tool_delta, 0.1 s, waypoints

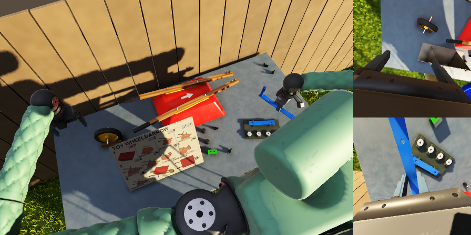R 462 1141 695, 0 100 0, -74 0 -67, 25. L -519 899 482, 0 100 0, 94 0 35, 110. Base. Camera 1303, -7 87 50, 100 8 0

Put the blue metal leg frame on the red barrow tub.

R410568486499500437475 L501500501500500500500 B500500500
